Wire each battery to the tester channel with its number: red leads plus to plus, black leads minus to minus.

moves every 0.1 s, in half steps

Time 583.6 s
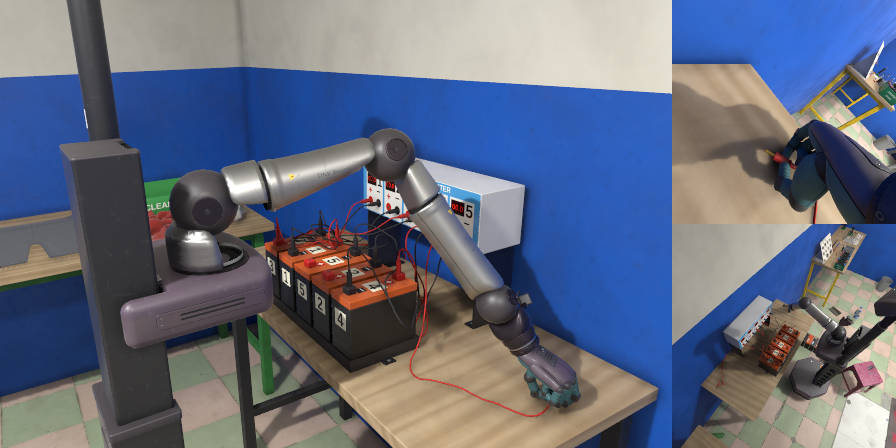C519 R602676477504600507584501446000t517537605i519556607m507544563r490541557l478541551e523556503

R498418506i505479484r500502499
R493384517498500499500
R488360528496496500500
R485346546490490502500
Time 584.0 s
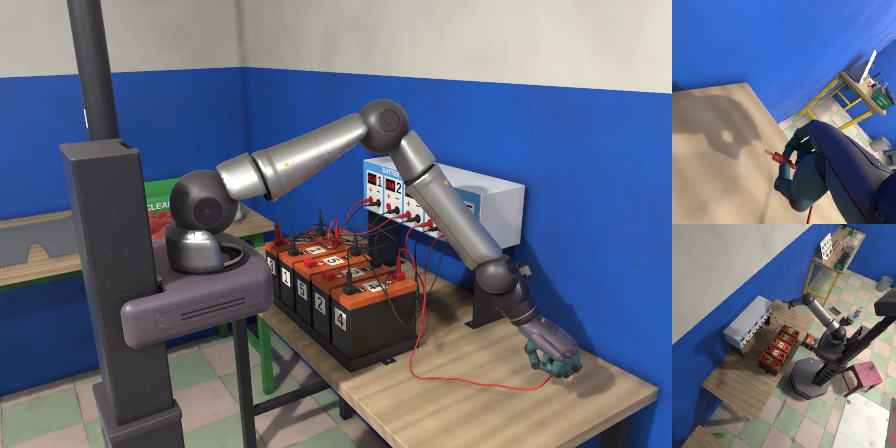C519 R601658479504600506584499446000t517537605i519556607m507545563r490543556l478542551e520542503

R481342559487484505500
R479342571482480506500e434380502
R475344579481478505500e428388502
R474348587479476504500e426400506
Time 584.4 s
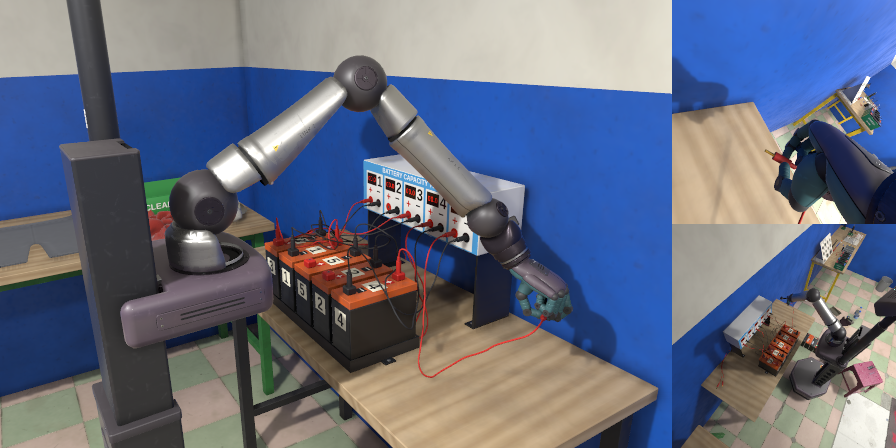C519 R598634490502600497589497455000t517537605i519556607m507545563r490543556l478542551e510523504

R472354592478474506500e425412507
R469358598476472505500e424422509
R468362602476470505500
R466366607475470502500
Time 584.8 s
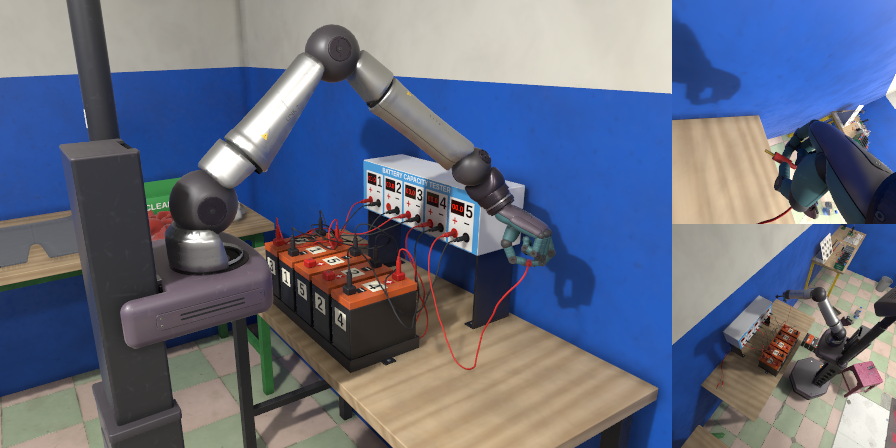C519 R594612505501599484595494470000t517537605i519556607m507545563r490543556l478542551e498510505

R462370610473468502500
R460376615471466501500
R456380618470466500500
R454386619468464499500
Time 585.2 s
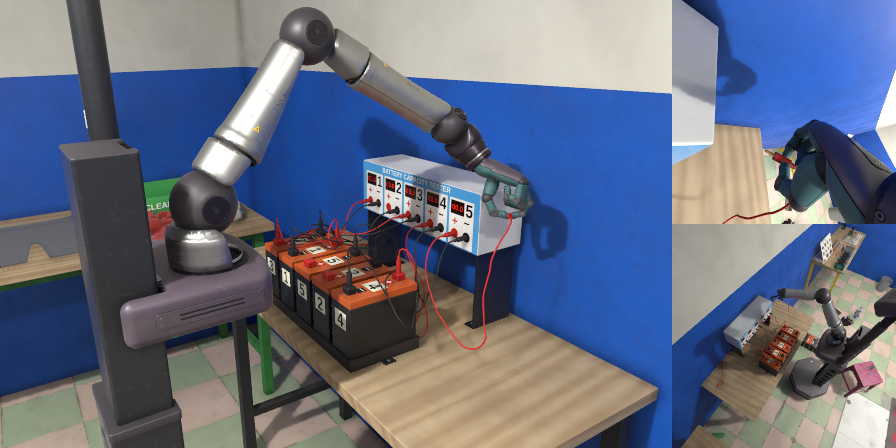C519 R588593522505595470599491489000t517537605i519556607m507545563r490543556l478542551e487502508

R449390622468464498500
R444398622467462497500
R439404624466460494500
R433412622462458493500
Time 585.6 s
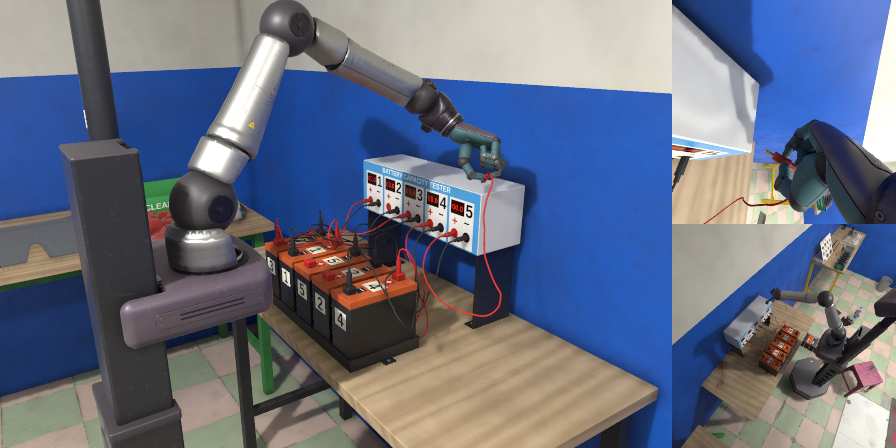C519 R580579538513589457599489508000t517537605i519556607m507545563r490543556l478542551e478499511

R427418621461456490500
R419428615460456487500e449488522
R411438612459454485500
R402448604458454482500
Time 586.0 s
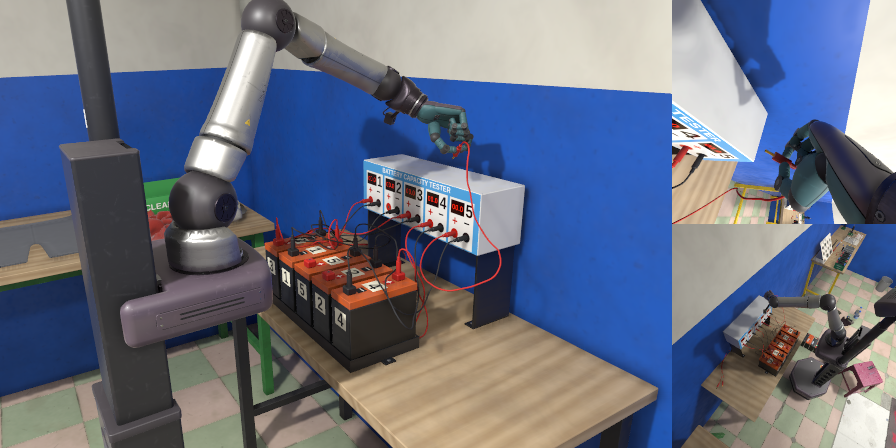C519 R567565559533575443592487537000t517537605i519556607m507545563r490543556l478542551e469496515

R396460597457452479500t505521488i505479483
R386472584456452477500
R378486572456452475500
R369500558458454471500
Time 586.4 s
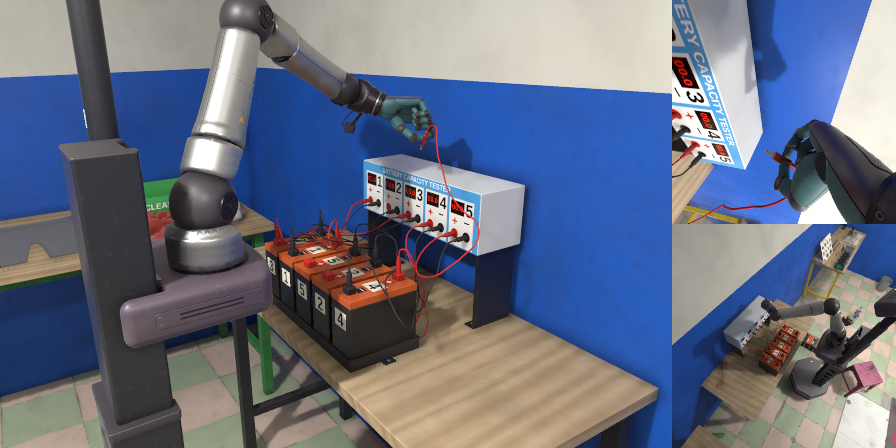C519 R553561571554558439580488559000t517537605i519556607m507545563r490543556l478542551e459494517

R363514542459454469500
R355528524461456468500
R352540507466458468500
R351554489469460470500
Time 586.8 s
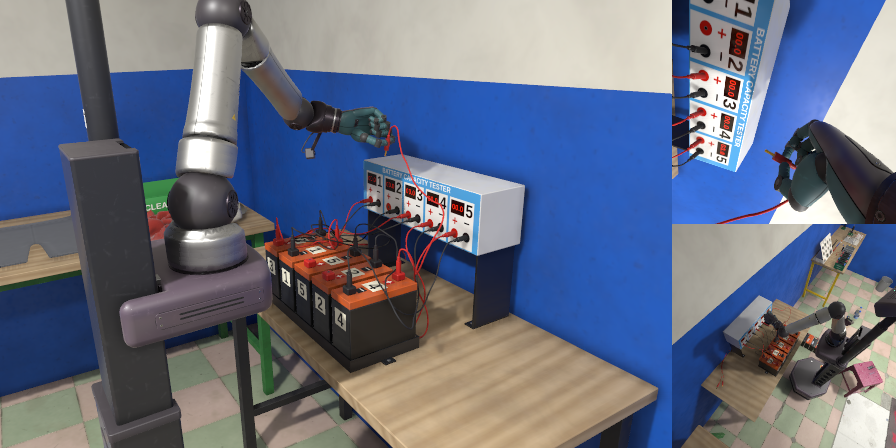C519 R529564576578532446559491580000t517537605i519556607m507545563r490543556l478542551e449492516

R352564474474462469500
R354576460477466473500
R359586449482470477500
R366596441485474483500
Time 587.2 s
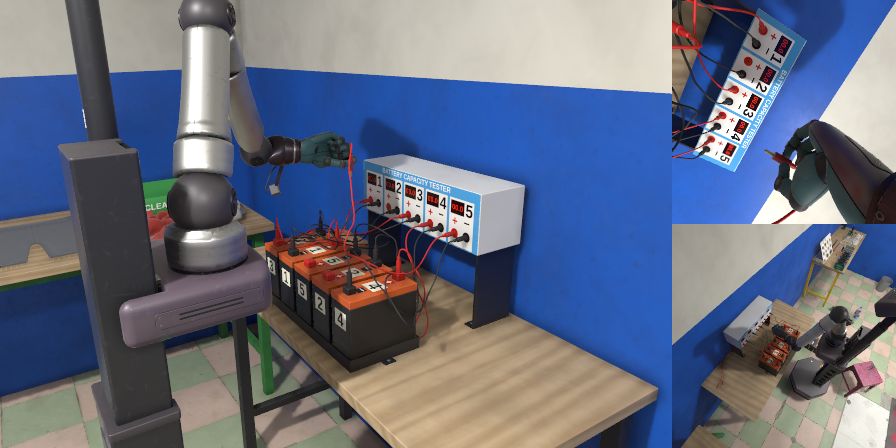C519 R507576571590514460541494591000t517537605i519556607m507545563r490543556l478542551e441493518

R377604437489478489500
R390616436494484493500
R406626441495492496500
R426630449e460596609
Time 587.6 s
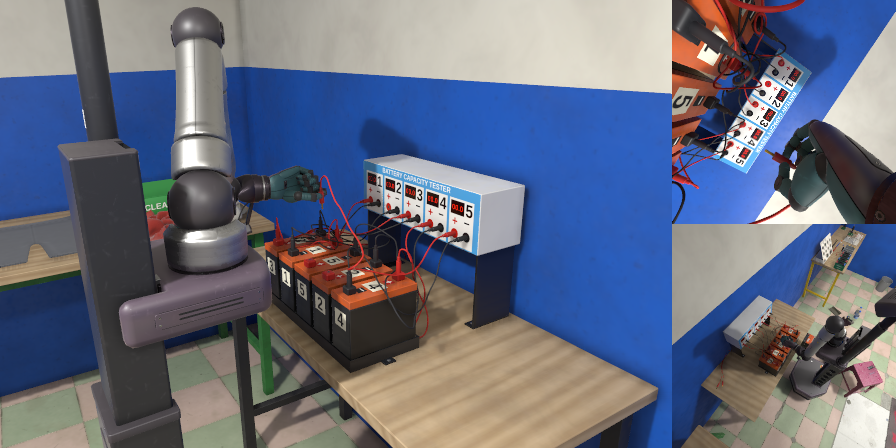C519 R490593562594508468533496594000t517537605i519556607m507545563r490543556l478542551e434500528

R445626460
R467606471
R480584481500502500500
R490556487
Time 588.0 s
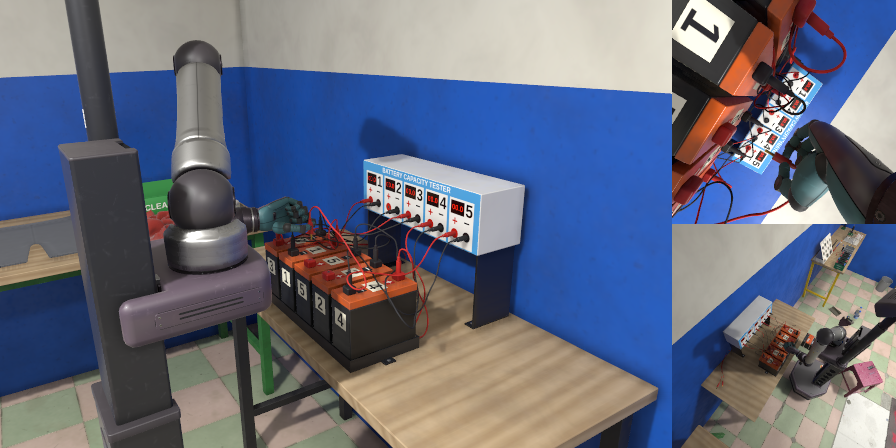C519 R485610558594507467533496594000t517537605i519556607m507545563r490543556l478542551e429514543

R496534494
hold
hold
Rt506520489i506479482
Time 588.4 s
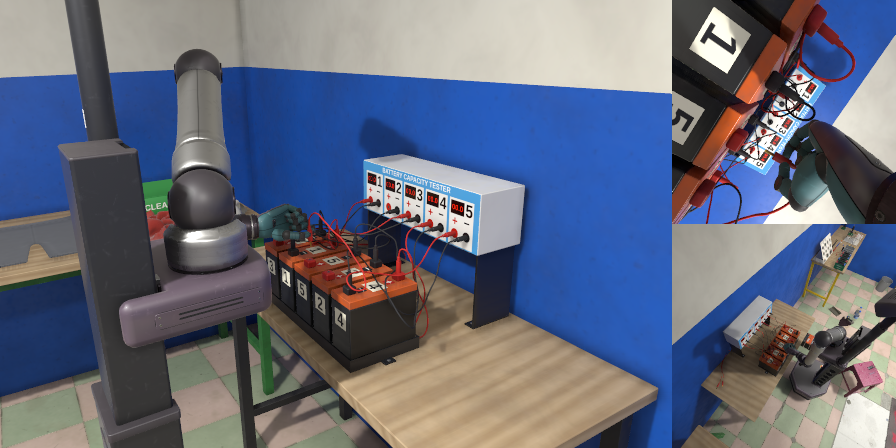C519 R484613558594507467534496594000t517537605i519556607m507545563r490543556l478542551e428519546

hold
hold
hold
R500500496
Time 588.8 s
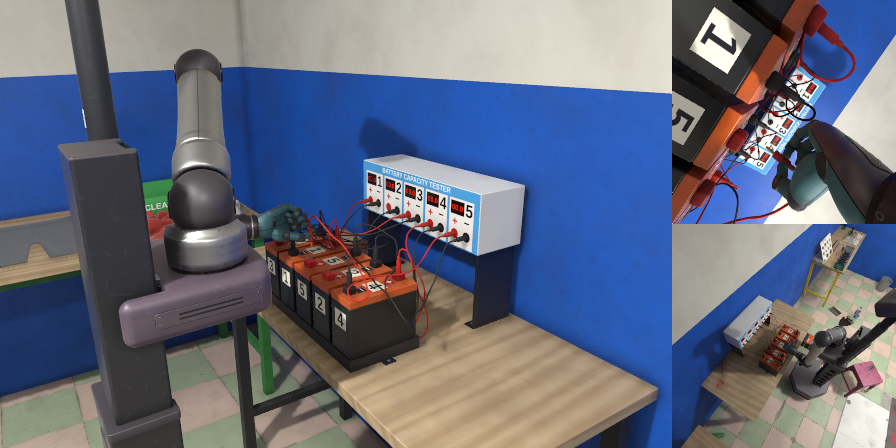C519 R484613558594507467534496594000t520537605i519556607m507545563r490543556l478542551e428519546

R502500494
hold
hold
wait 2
R495510491493500501500
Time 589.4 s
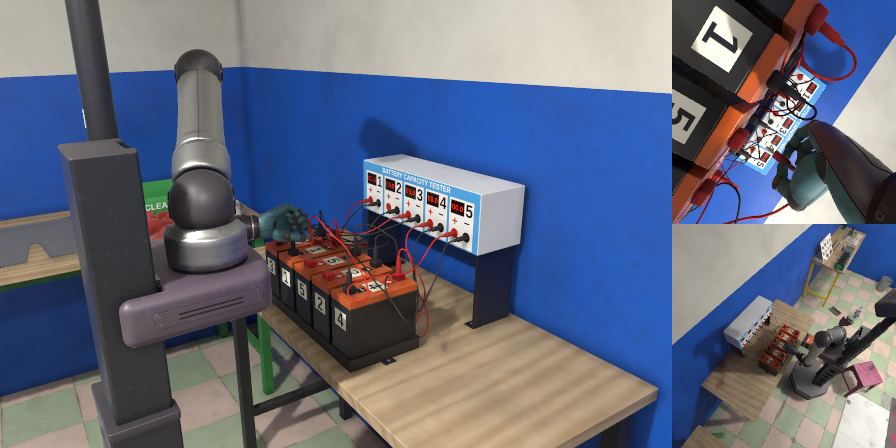C519 R485613557594507467534496594000t520537605i519556607m507545563r490543556l478542551e428519546

R490522487485498505500
R489532489480498507500
R493534495479496509500
R498532499484498506500
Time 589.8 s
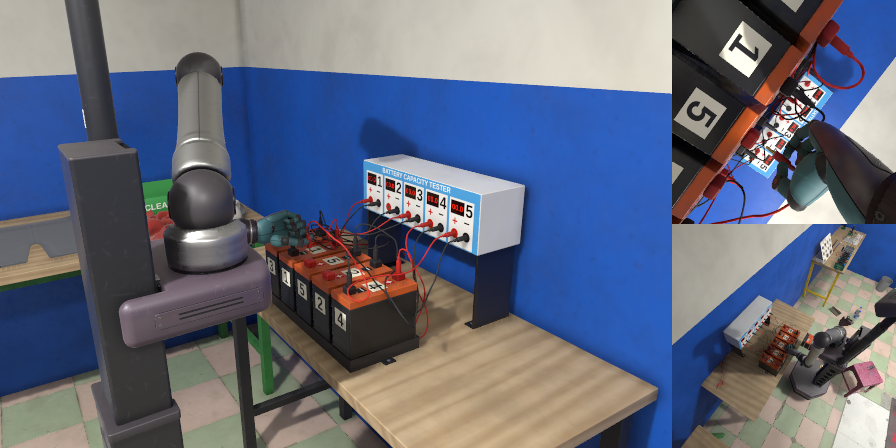C519 R483617556594507467533505594000t520537605i519556607m507545563r490543556l478542551e428521547

R500528500
R501520498
hold
R501504498
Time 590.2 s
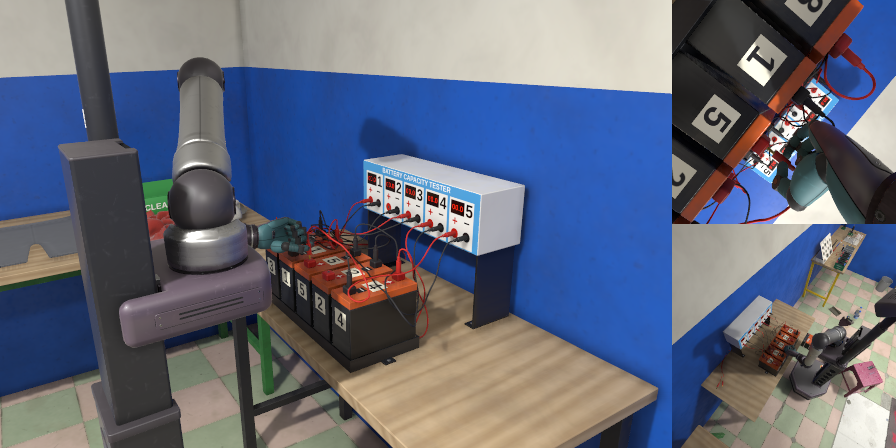C519 R484621557594507467532510594000t520537605i519556607m507545563r490543556l478542551e428523549

hold
hold
Rt502520489
hold
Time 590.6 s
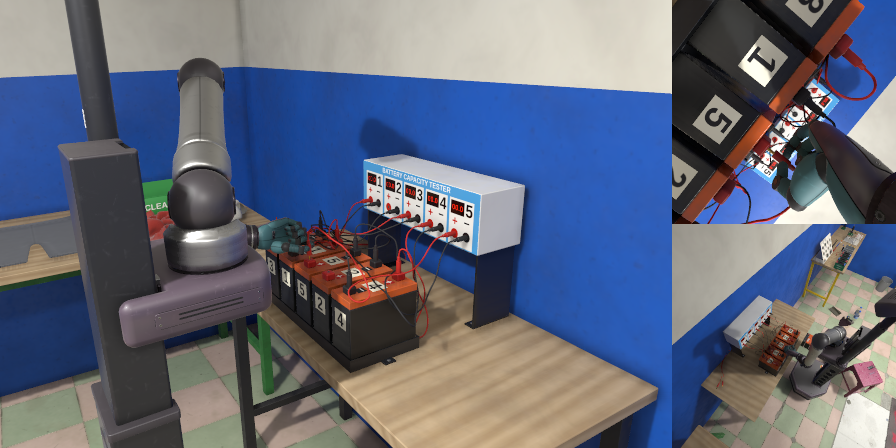C519 R484621557594507467532510594000t520536605i519556607m507545563r490543556l478542551e428523549

hold
R499508497503500499500
R500516496505500498500
R500524496508500497500
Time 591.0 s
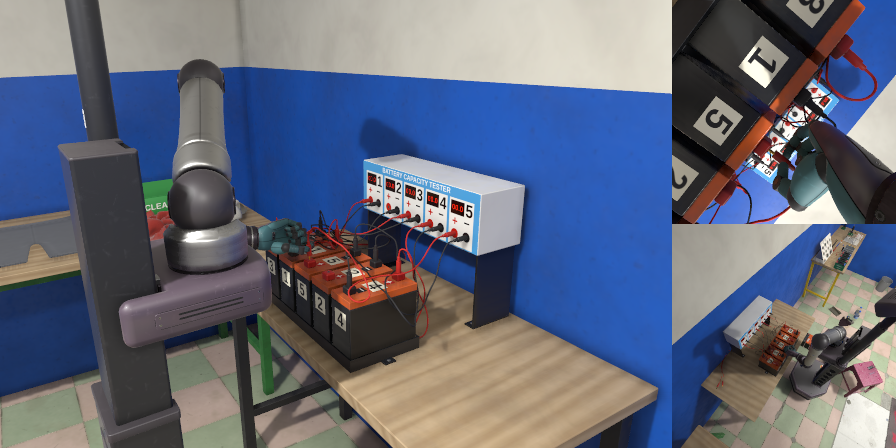C519 R484622557594507467532509594000t519537605i519556607m507545563r490543556l478542551e428524550

R500528496509500495500
R500528496509500493500
R500528496509502495500
Ri506478481
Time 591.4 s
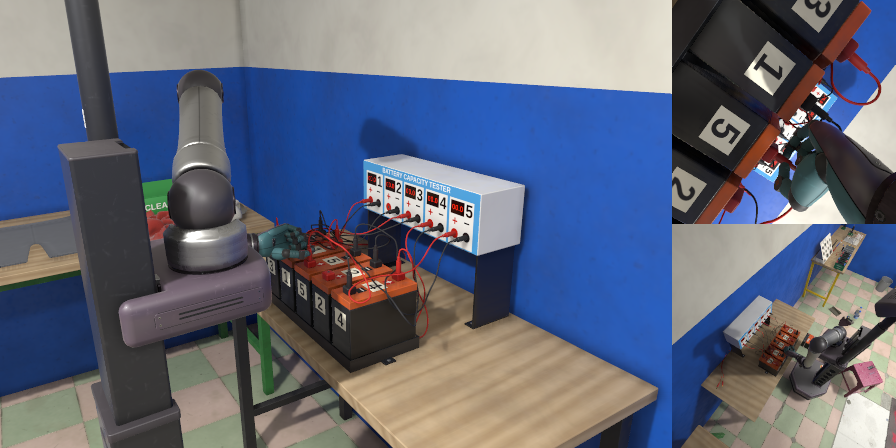C519 R484625557594506467532503595000t516537605i519556607m507545563r490543556l478542551e426530553

R498516495t504521485i505479484
R498514495500500500500
hold
hold
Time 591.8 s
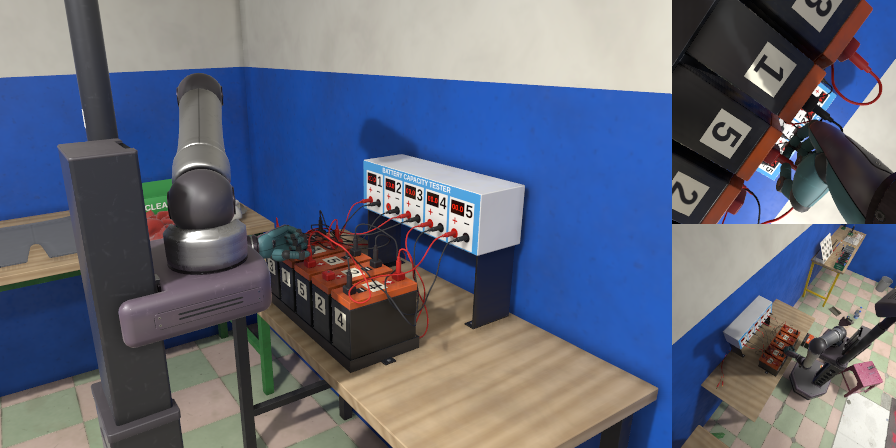C519 R484626556594506467533500594000t514537605i519557607m507545563r490543556l478542551e426531553

hold
R499506497t505516490i504483489
R499498497500500500500t501506497i501493497
R494496500t500499500i500501500
R487496501t500497501i500503500
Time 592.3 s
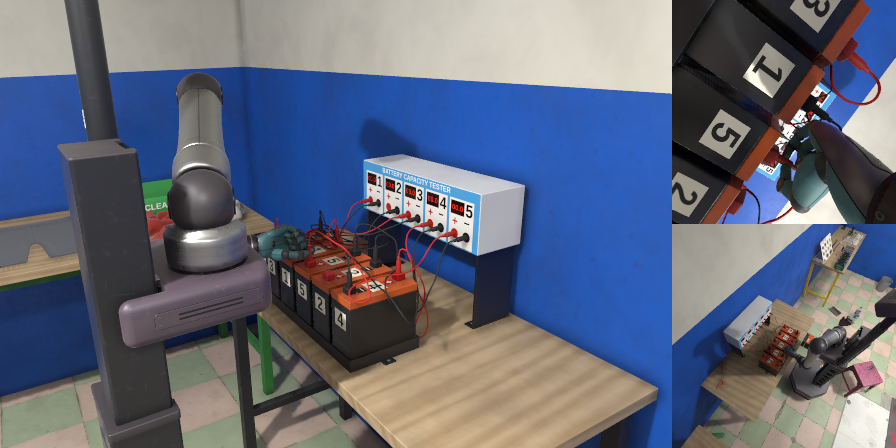C519 R483625557594507467533500594000t514536605i518558608m507545563r490543556l478542551e426531553

R475492507t500496500i500503499
R463488510
R460484511t501499500i500502500m500499503r500499502l500499501
R463484510t502500500m500499506r500497503l501497503
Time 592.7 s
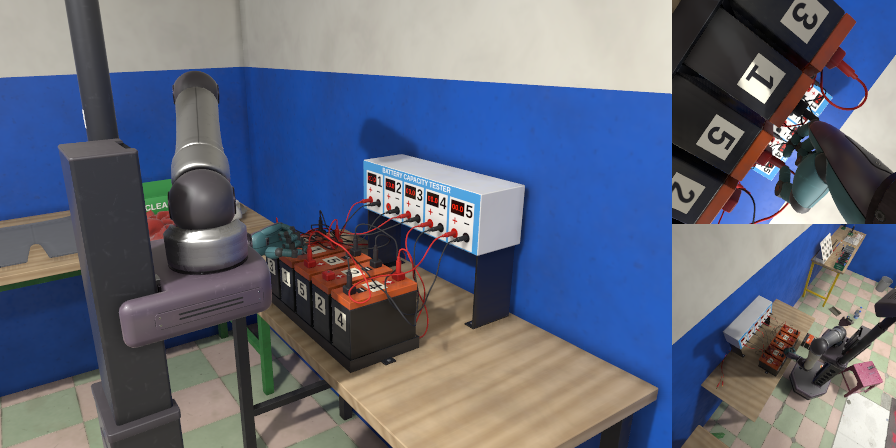C519 R479624558594506467533500594005t514533605i518561607m507544563r490543556l478541551e424530552

R475488507t503500501m500500507r500498506l500498505
R486492503t502499501m500500506r500499504
Rm500500505l500500503
Rm500500504r500500502
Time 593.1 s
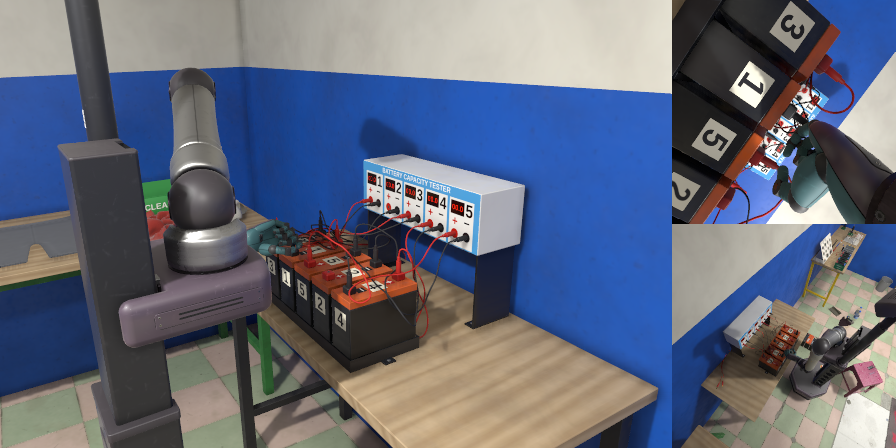C519 R476623559594506467533500594006t517532606i518562608m507544571r490540562l478539556e422528551

Rt501500500r500500502l501500502
Rr500500502
R499498497t500496500i499504500r500500502l501500502
R487490495r500500502l500500502
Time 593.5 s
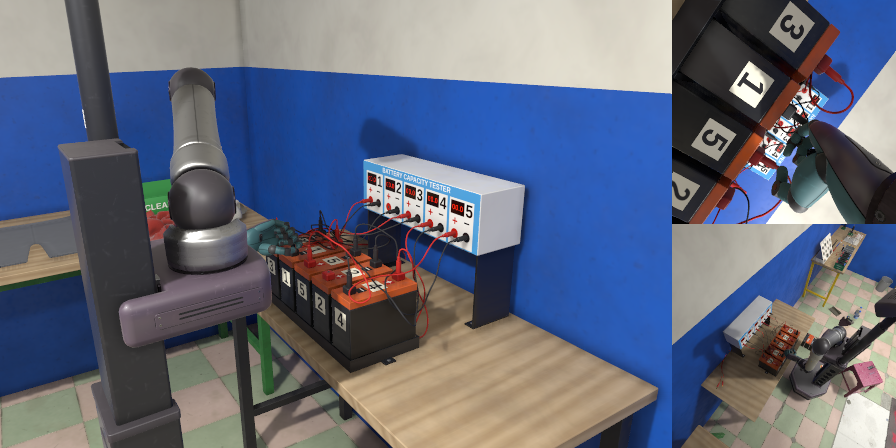C519 R476622559594506467533500594007t517531606i518562608m507544574r490540564l479539558e422528551

R471478492501500503500t500497500r500500502
R448460484501500507500
R431444477503500512500
R426432471503502519500
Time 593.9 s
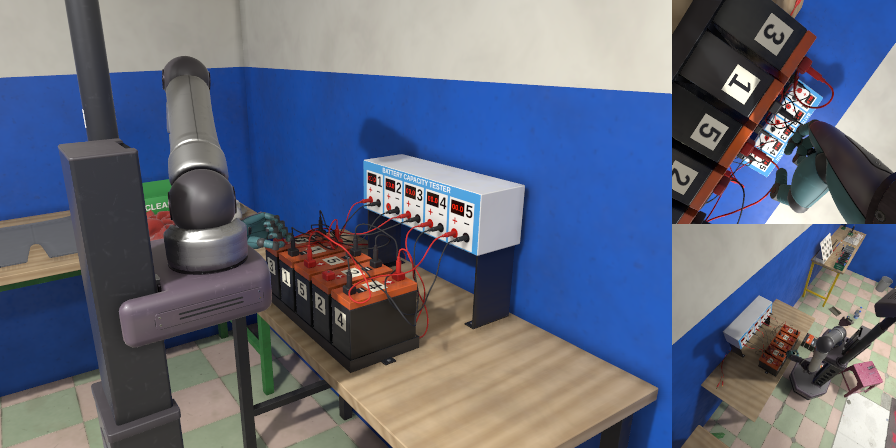C519 R468617557594510467533501594012t517528606i517566608m507544574r490540566l478539560e421522547

R431430469502502525500
R450442475501504524500
R470458483500506522500e532436446
R487476490
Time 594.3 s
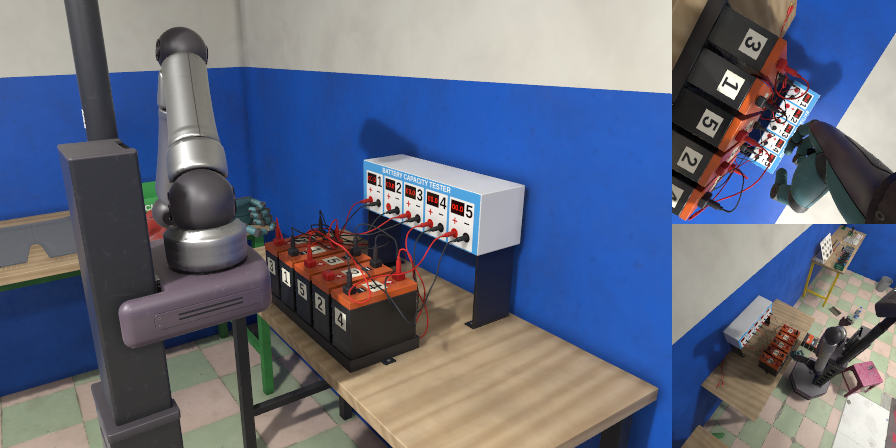C519 R460608553591522465534505594012t517528606i517566608m507544574r490540566l478539560e423508536

hold
R499496497501502503500
hold
R501498498
hold
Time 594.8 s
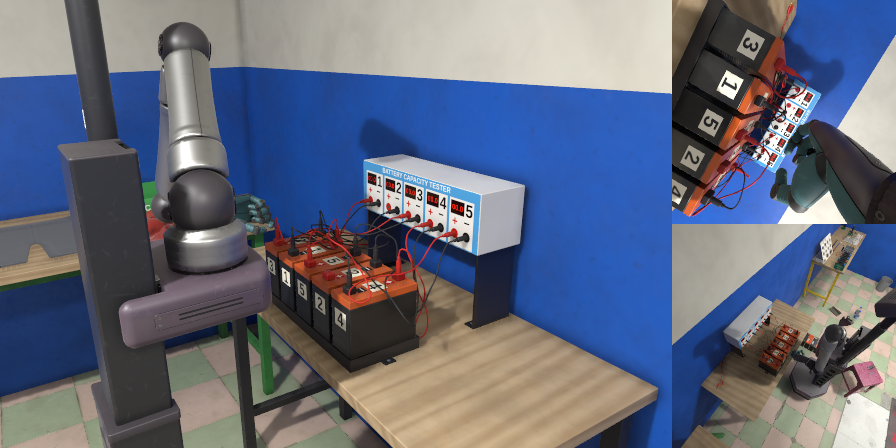C519 R460608553590523464535505593012t517528606i517566608m507544574r490540566l478539560e425506534

B500501500
B500505500
B500512500
B501520500
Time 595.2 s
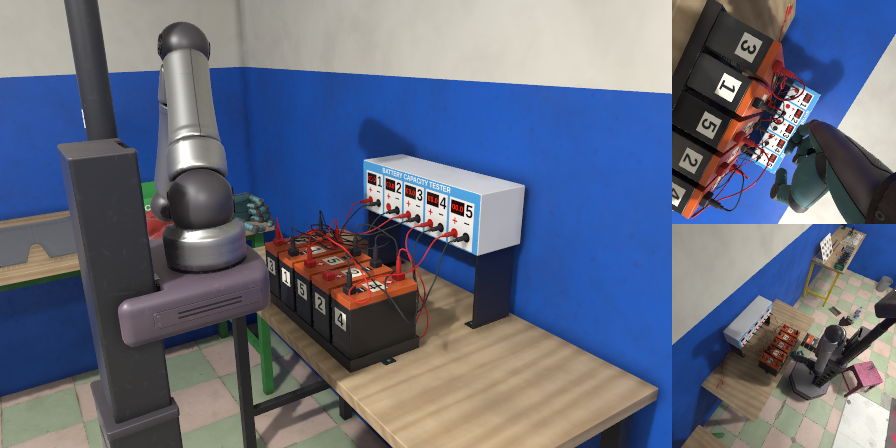C519 R458607556590524464535505593012t517528606i517566608m507544574r490540566l478539560e424506536

B501529500
B501537500
B500544499
B501549499
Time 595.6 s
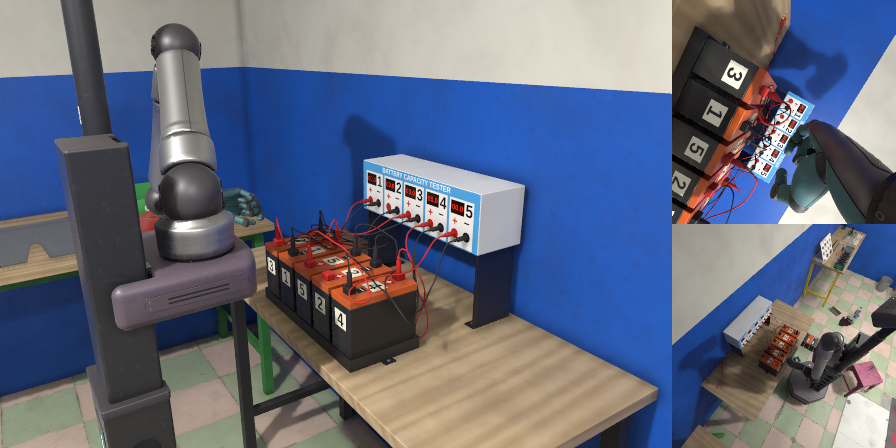C519 R451608568590524464535505593012t517528606i517566608m507544574r490540566l478539560e417506548

B501554500
B501558500
B501561500
B501563499
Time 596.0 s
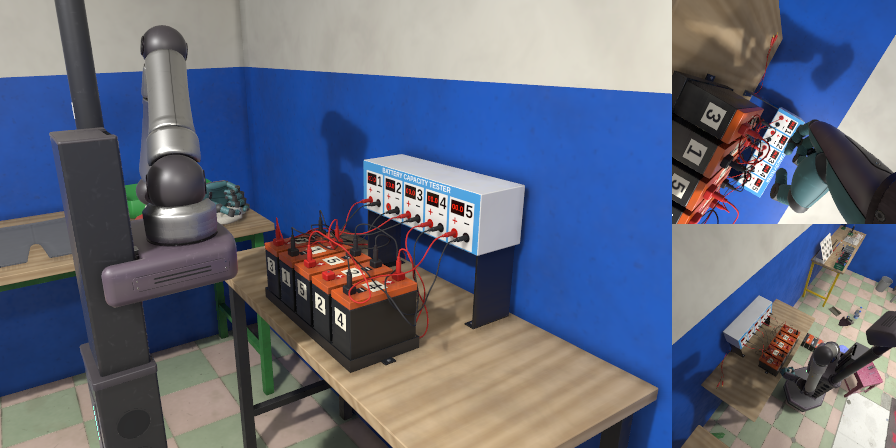C519 R439608589590523464536505593012t517528606i517566608m507544574r490540566l478539560e404506569

B501564500
B501564499
B501562500
B501559499
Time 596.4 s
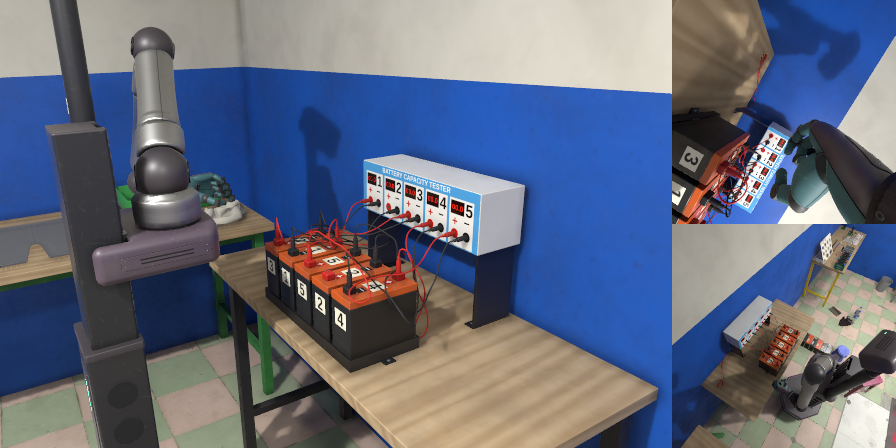C519 R425608612590523464536505593012t517528606i517566608m507544574r490540566l478539560e391506592

B501555500
B501550500
B501544500
B501538499
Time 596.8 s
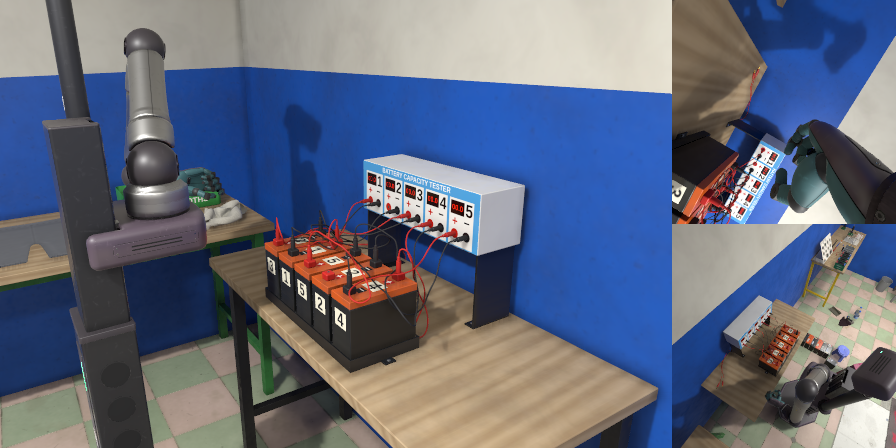C519 R414608630590523464536505593012t517528606i517566608m507544574r490540566l478539560e380506611

B500531499
B500522500
B500514500
hold
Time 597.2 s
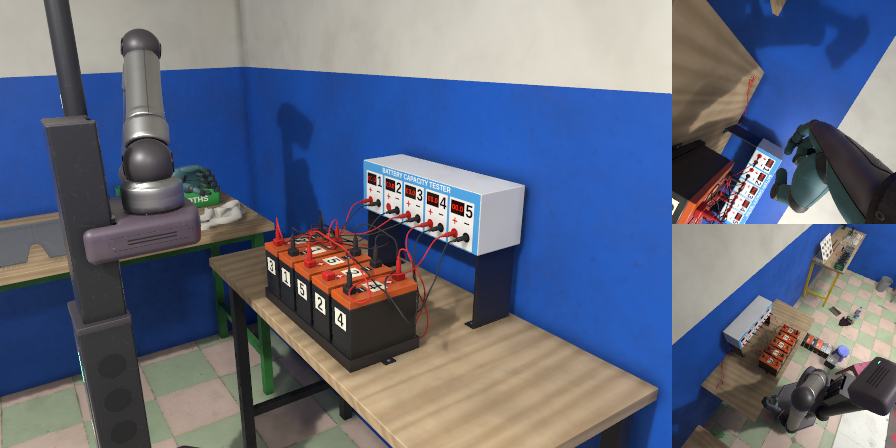C519 R409608639590523464536505593012t517528606i517566608m507544574r490540566l478539560e374506620

hold
hold
hold
hold
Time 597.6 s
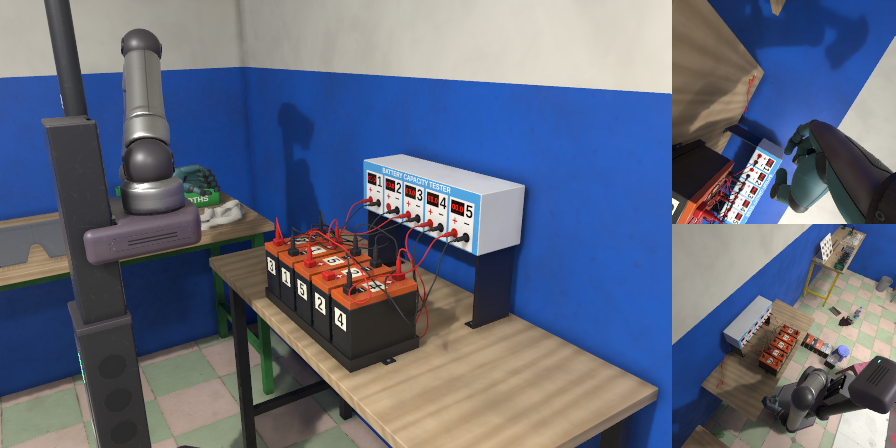C519 R409608639590524464536505593012t517528606i517566608m507544574r490540566l478539560e374506620

R509502510500502504500
R518506523500506511500
R538512544500512520500
R554520562501516529500
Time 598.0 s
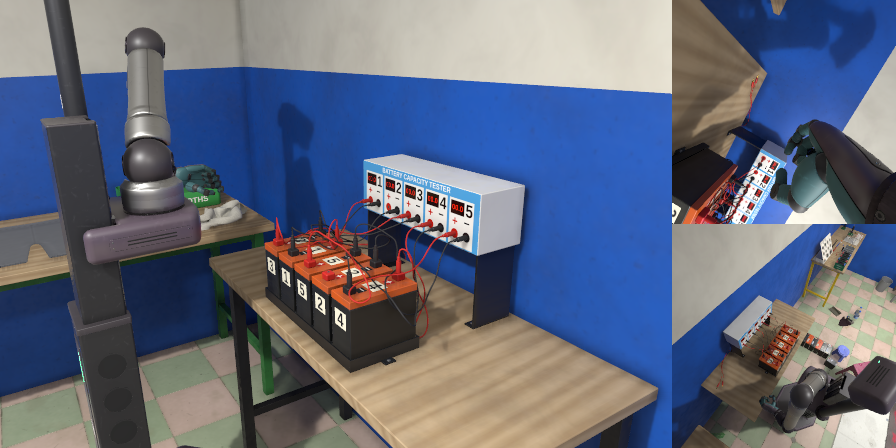C519 R412609643587529460539508592012t517528606i517566608m507544574r490540566l478539560e377505620

R572528582503520538500
R586534595507522544500
R598540602510522548500
R606544603514522549500
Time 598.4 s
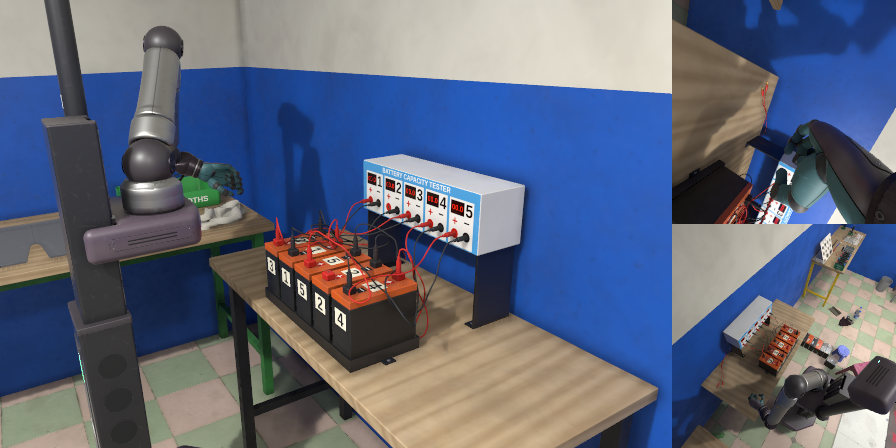C519 R424616658573548452547515587012t517528606i517566608m507544574r490540566l478539560e389505620

R611548603517522548500
R613550602522522546500
R617552599525522543500e603542519
R616556595528522542500
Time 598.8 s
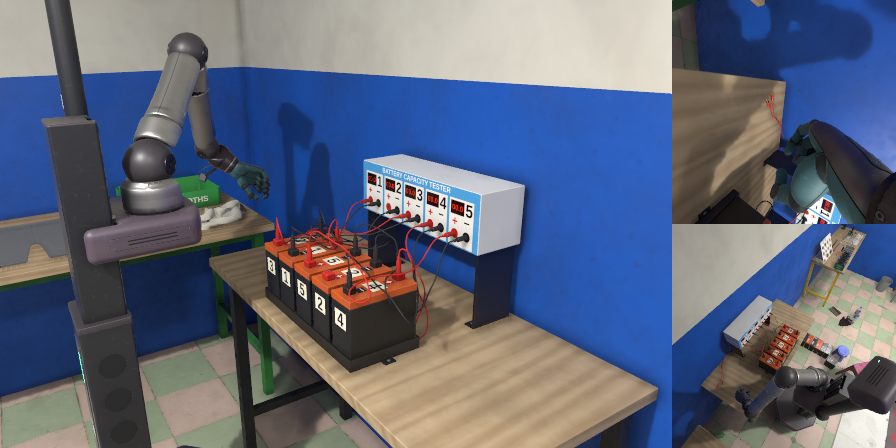C519 R440624674552569450554520582012t517528606i517566608m507544574r490540566l478539560e403509624

R618558591531522539500
R617562588534522538500
R616564584537524535500
R617566582541522532500
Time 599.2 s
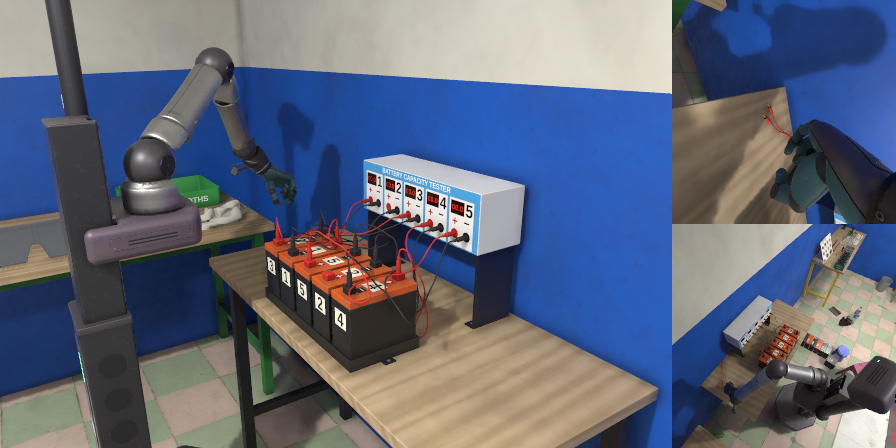C519 R455633687533583456559519579012t517528606i517566608m507544574r490540566l478539560e419518627

R617570578544522529500
R616572575545520528500e596594504
R613576572547518527500e597602497
R610578568547516527500
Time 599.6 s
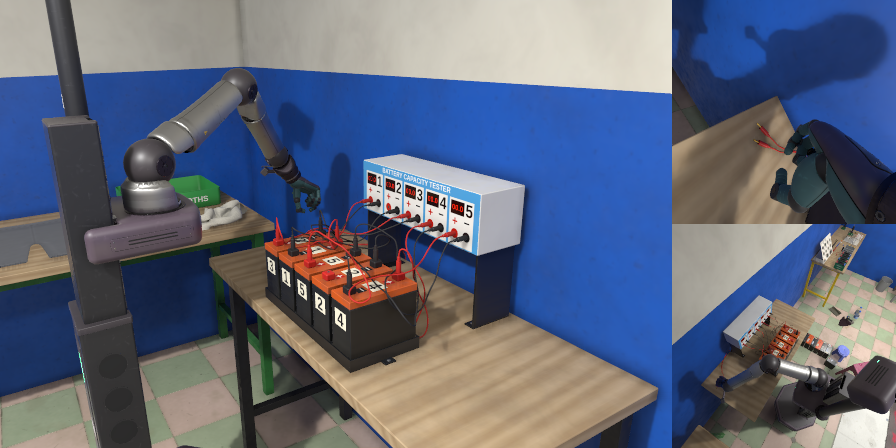C519 R475646702513596476566510575012t517528606i517566608m507544574r490540566l478539560e433532628

R602578561548512525500
R590574553544510523500
R570564540539508521500
R549550527532506518500
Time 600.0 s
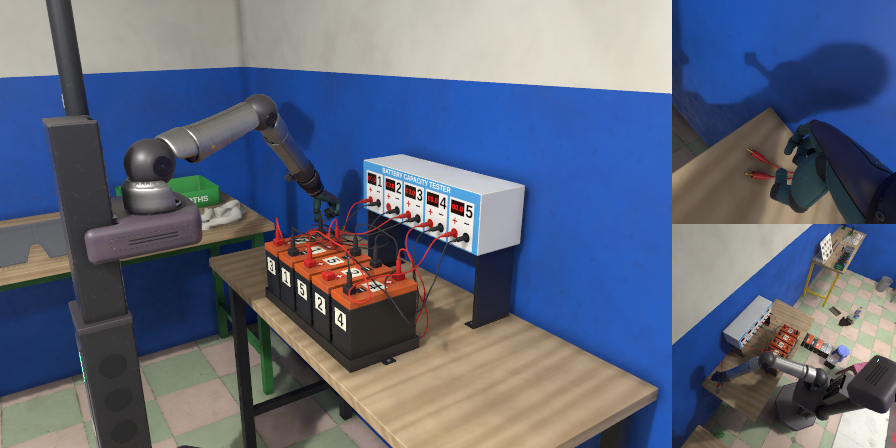C519 R488658712499600497569503572012t517528606i517566608m507544574r490540566l478539560e446549626

R529534514523504512500
R513520505
hold
hold
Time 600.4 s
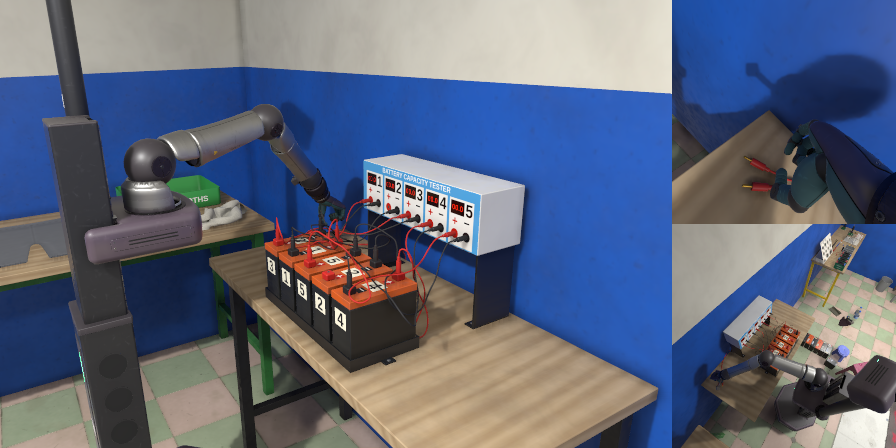C519 R491661714495600505570500572012t517528606i517566608m507544574r490540566l478539560e450555624

hold
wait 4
R497496497
hold
hold
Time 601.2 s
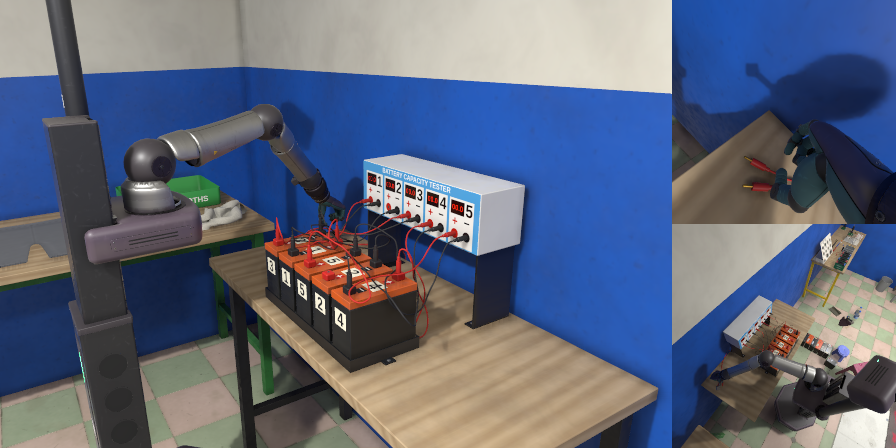C519 R490661714495600505570500572012t517528606i517566608m507544574r490540566l478539560e450555624

hold
hold
R485514511500498500500
R469532526500496500500
R456558538500494500500
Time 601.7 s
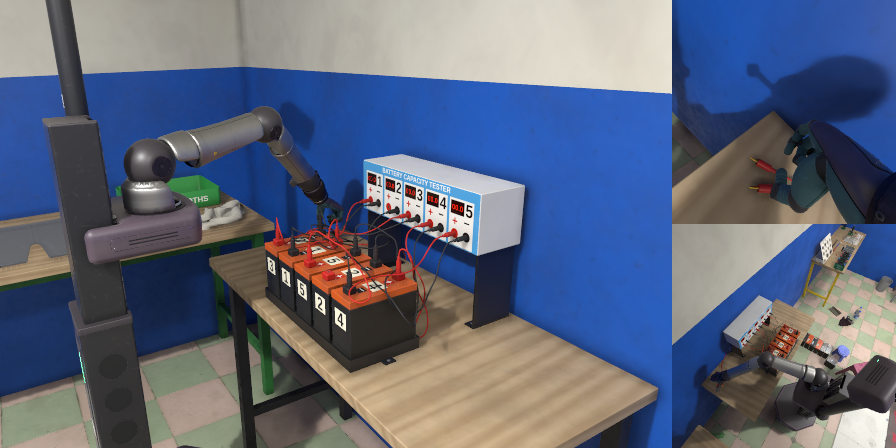C519 R488664716495600505569500573012t517528606i517566608m507544574r490540566l478539560e449557625

R454572541500494500500
R463572532
R478558517
R499536497
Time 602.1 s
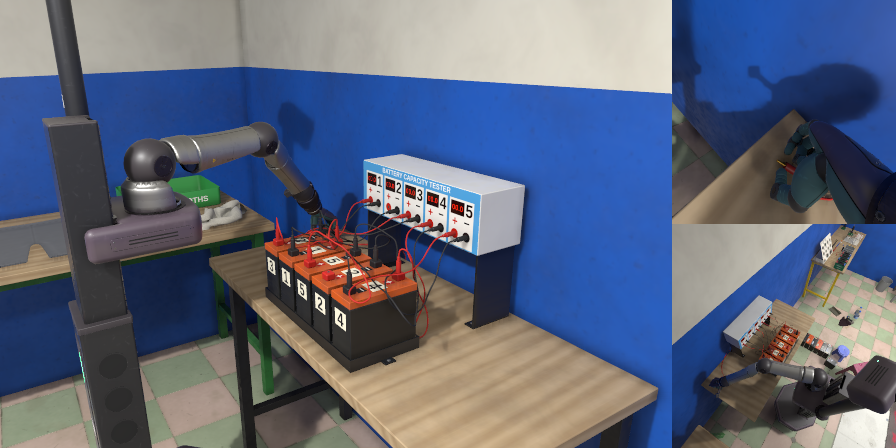C519 R483675721495600504567500574012t517528606i517566608m507544574r490540566l478539560e445568629

R519518480
R530508469
R534504466
R524502473
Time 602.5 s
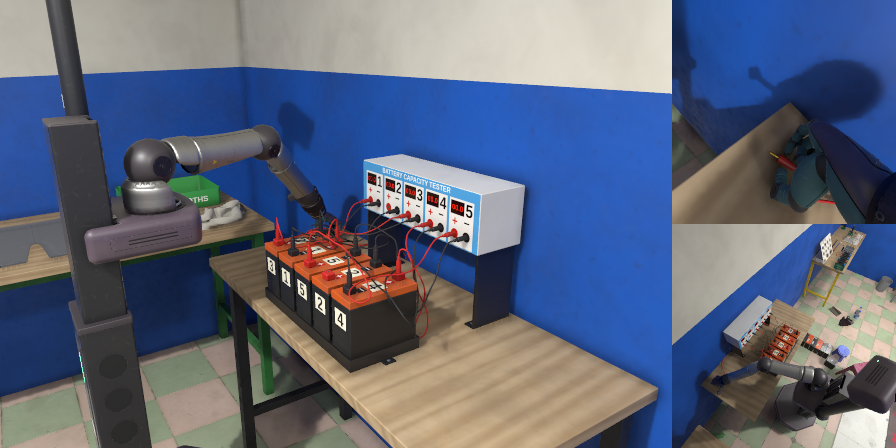C519 R487677717495600504567500574012t517528606i517565607m507544574r490540566l478539560e447570628

hold
hold
hold
hold
R503498493
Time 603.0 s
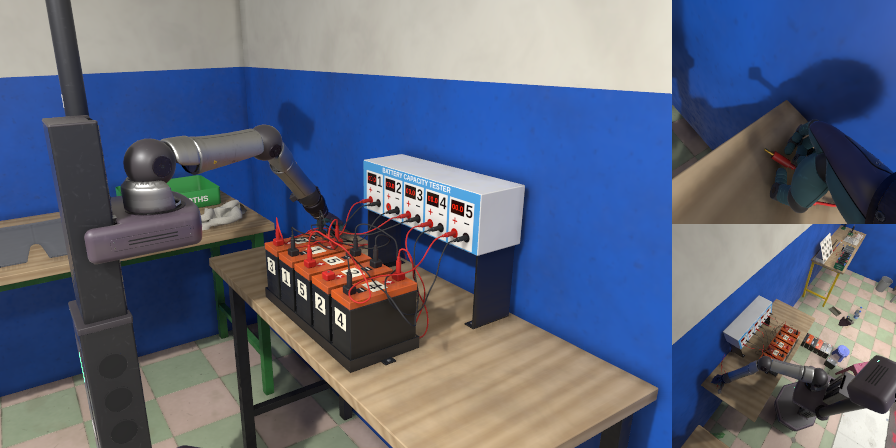C519 R488677716495600504567500574011t518528606i518565607m507544574r490540566l478539560e449570627

R507498490i500500501
hold
R503500493
hold
Rt499500500
